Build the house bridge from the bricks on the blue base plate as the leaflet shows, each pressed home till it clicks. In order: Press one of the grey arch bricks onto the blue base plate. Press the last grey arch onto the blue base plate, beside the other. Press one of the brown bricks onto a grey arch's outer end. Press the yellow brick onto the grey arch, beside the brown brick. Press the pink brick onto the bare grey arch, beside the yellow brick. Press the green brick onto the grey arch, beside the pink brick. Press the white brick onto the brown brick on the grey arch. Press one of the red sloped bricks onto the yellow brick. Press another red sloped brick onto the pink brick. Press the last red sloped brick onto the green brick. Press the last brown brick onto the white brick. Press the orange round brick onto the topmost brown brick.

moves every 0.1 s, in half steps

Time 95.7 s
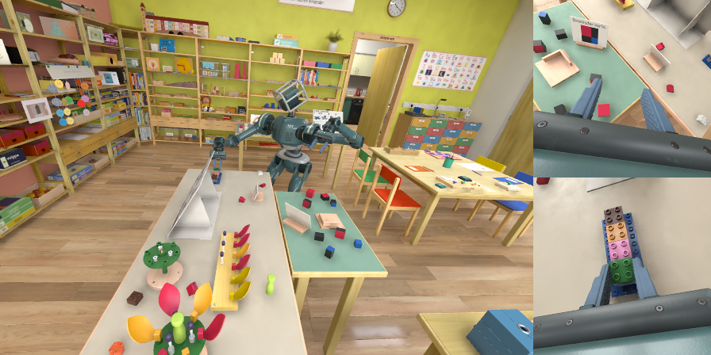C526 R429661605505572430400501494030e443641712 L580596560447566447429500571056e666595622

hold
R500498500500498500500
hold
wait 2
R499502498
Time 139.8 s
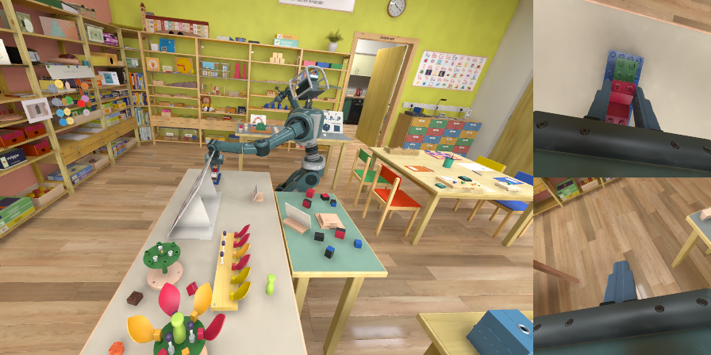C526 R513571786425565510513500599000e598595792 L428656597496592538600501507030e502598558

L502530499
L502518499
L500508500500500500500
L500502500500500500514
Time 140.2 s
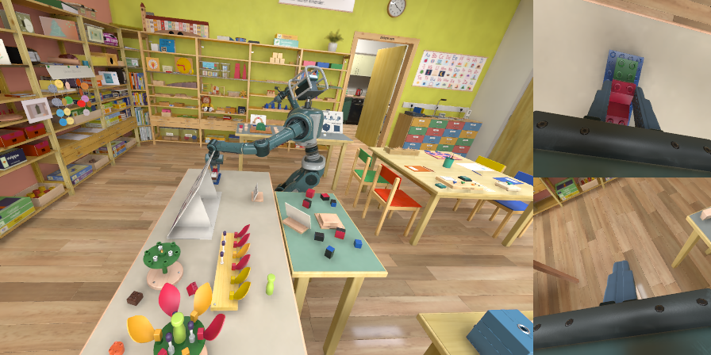C526 R513571786425565510513499599000e598595792 L427656597496592538600501507030e502598557

L500500500
hold
hold
hold
hold
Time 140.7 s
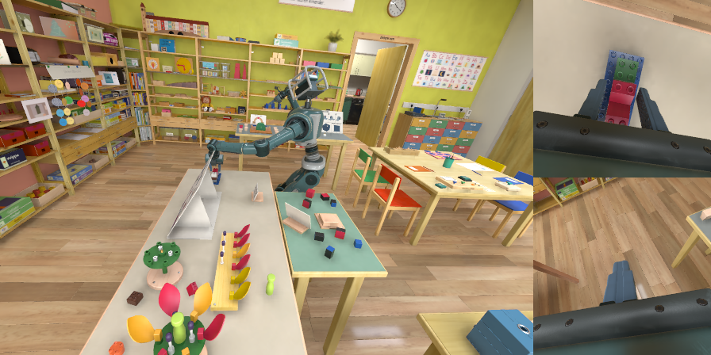C526 R513571786425565510513499599000e598595792 L428656597496592538600501507044e502598557

L500494500500500500512
L500484500
L498466501500502500500
L498450501500504500500
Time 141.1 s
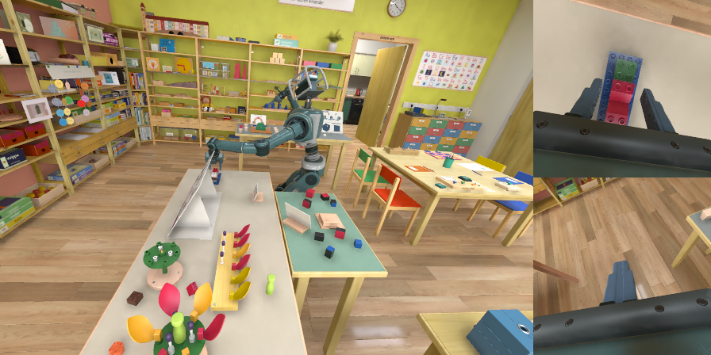C526 R513571786425565510513499599000e598595792 L428652597497592538600501506056e502597557

L494434506500508500500
L493424512500514500500
L494416516500520500500
L494412516499524498500
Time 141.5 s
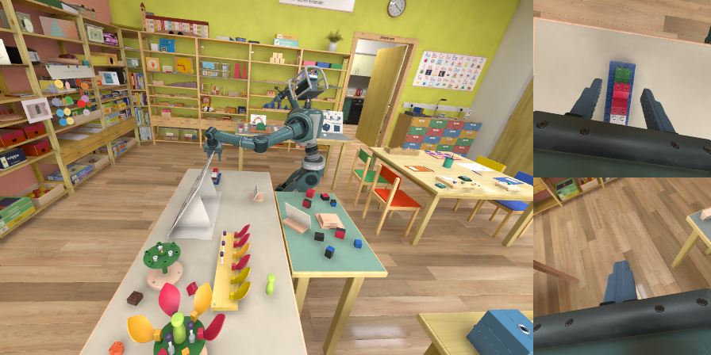C526 R513571786425565510513499599000e598595792 L426635599500592538600501496056e499592559

L496416517499524498500
L500424514500520500500
L501446509500514500500
L500468504500510500500
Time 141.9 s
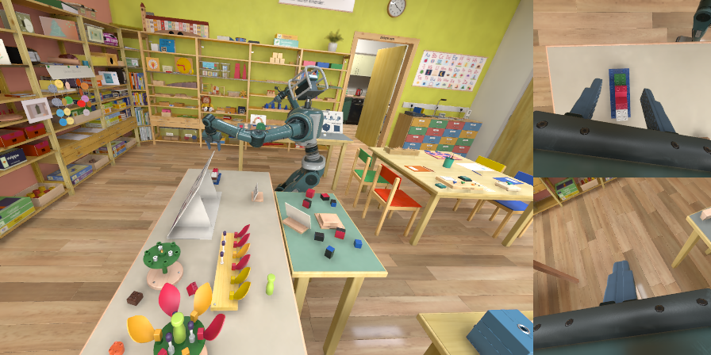C526 R513571786425565510513499599000e598595792 L426619601506593537598501481056e494585563

L501486502
hold
hold
hold
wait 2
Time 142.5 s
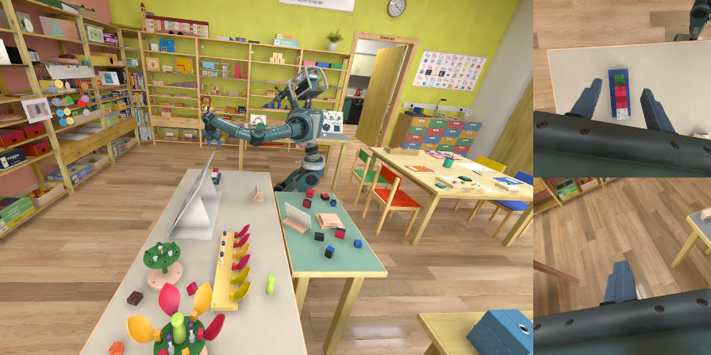C526 R513571786425565510513499599000e598595792 L426617602507593537598501479056e493585564

B501499501
B504497504
B507494507
B510492509
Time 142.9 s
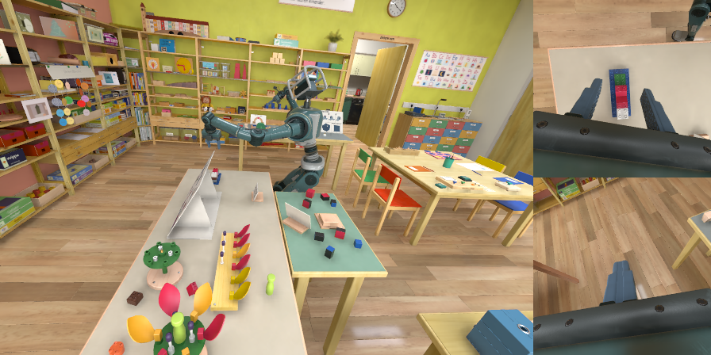C526 R509571787425565509511499599000e595595794 L426617601506593537598501480056e493585565

B513490512
B516489515
B519486517
B522484519
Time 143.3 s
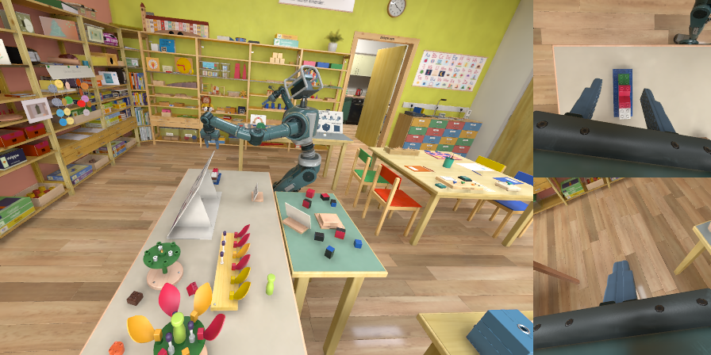C526 R497571790425565505506499600000e584595801 L423617601505593538599501485056e492585567

L499500503 B524482522
B527481525
B529479527
B532477529
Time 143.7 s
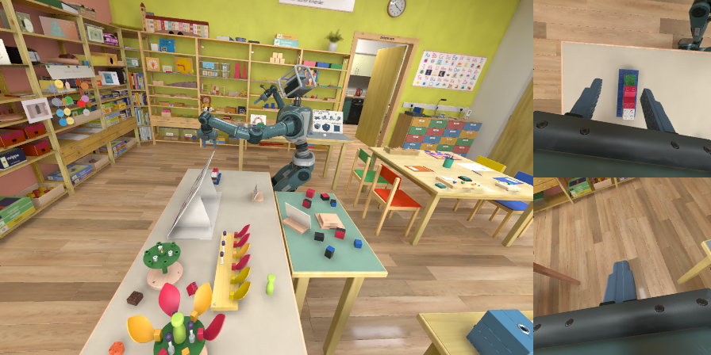C526 R478571795424565499498499600000e564595812 L418617601502593538600501493056e490585572

B534475532
B536474533
B539472535
B541471537
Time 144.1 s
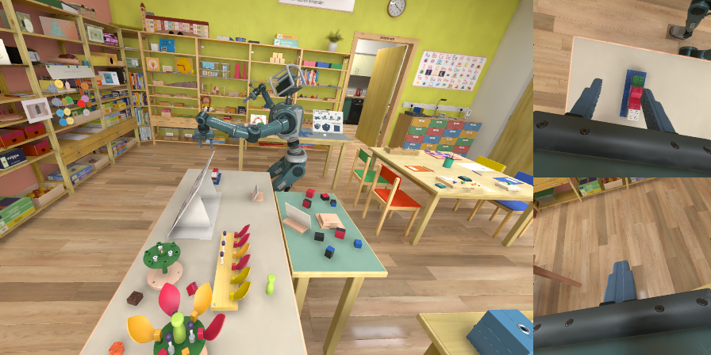C526 R451571799425565491488499599000e536595825 L412617599498593538600501503056e487585578

B543470539
B544469540
B546468542
B547467543
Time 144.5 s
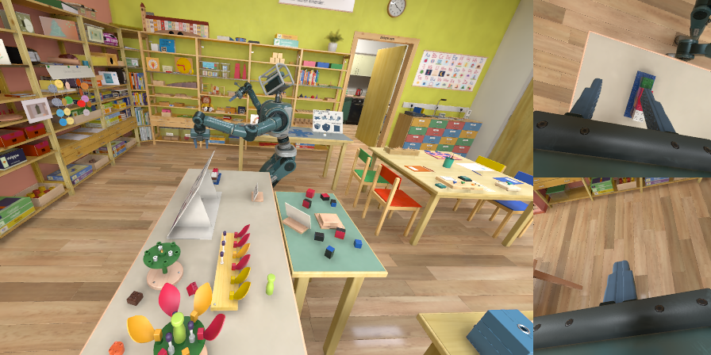C526 R418571799427565482475499597000e500595836 L406617596493593537599501516056e482585585

B549466544
B549465545
B551464546
B552464547
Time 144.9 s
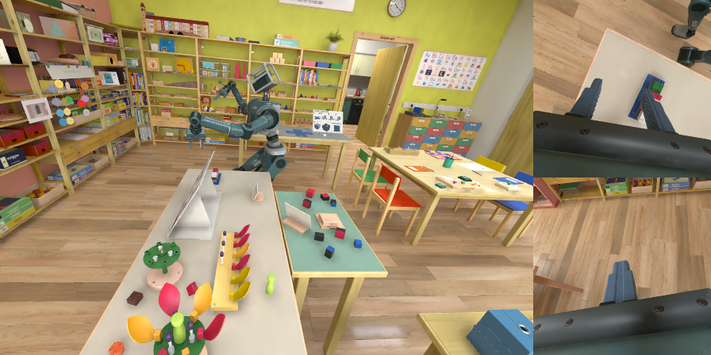C526 R382571795430565472462499592000e459595843 L398617593488593536595501530056e476585592

B553463548
B552463548
B553463548
B553463547
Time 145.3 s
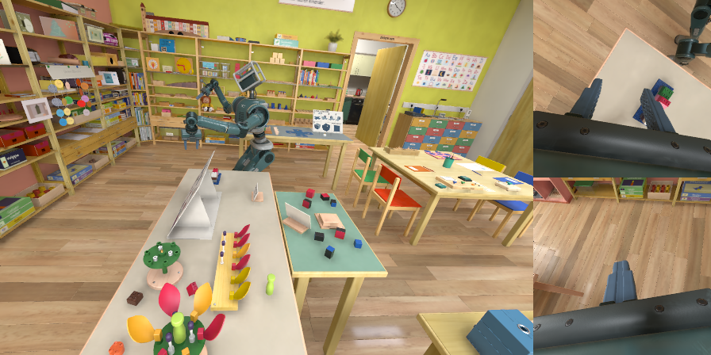C526 R345571785435565461448499586000e414595844 L392617587482593533590501544056e469585598

B554463548
B553463548
B553463548
B552464547
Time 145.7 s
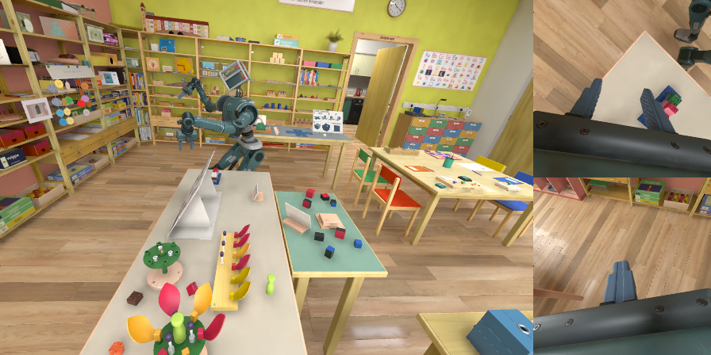C526 R310571770442566452436499577000e369595838 L385617581478593530582501557056e460585604

B551465546
B550465546
B549465545
B548466544
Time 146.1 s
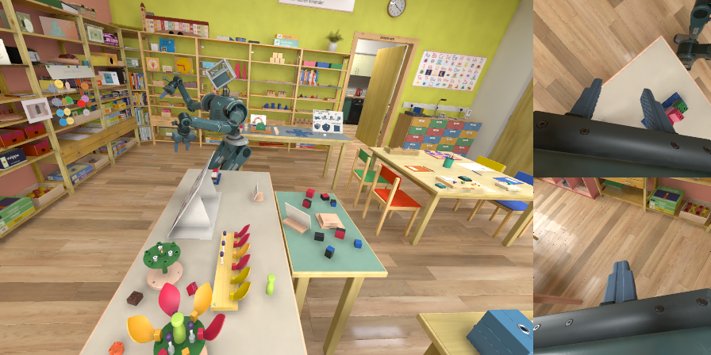C526 R279571751449566444426499567000e328595826 L381617575474593527573501568056e451585607

B547467542
B545468541
B543470539
B541471537
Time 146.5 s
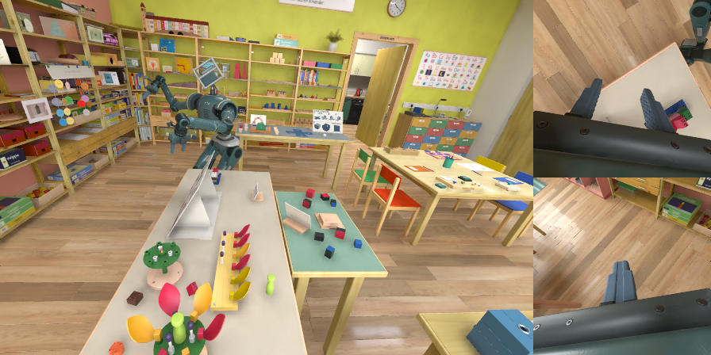C526 R255571730456566438418499557000e292595811 L377617568470593523564501576056e443585609

B540472536
B538473535
B535474533
B533476531
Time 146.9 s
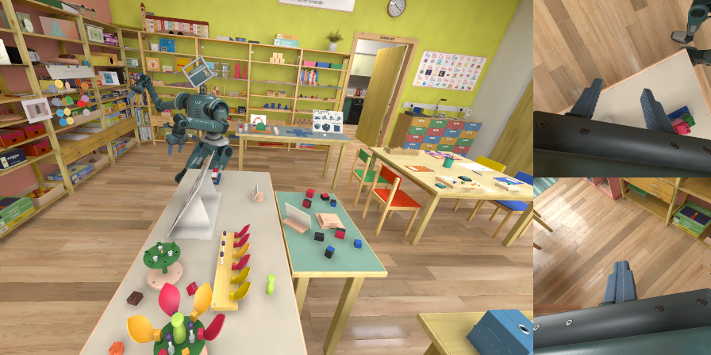C526 R236571710463566434412499548000e264595794 L375617562468593520556501583056e436585610

B531478528
B528479526
B525481523
B523483521
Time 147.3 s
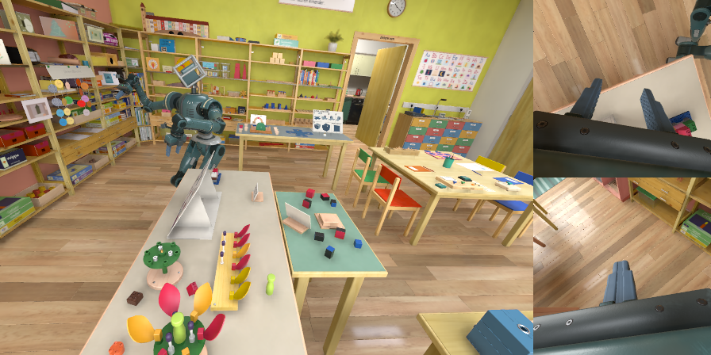C526 R224571695468565431409499541000e245595780 L374617558467593518549501587056e430585611

B520486518
B517488516
B514489513
B512491511
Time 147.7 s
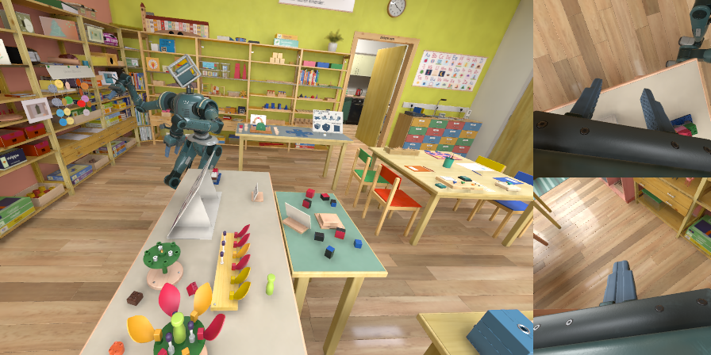C526 R217571685472565430407499537000e233595770 L373617555466593516545501589056e427585611

B509493508
B506496506
B503498503
hold
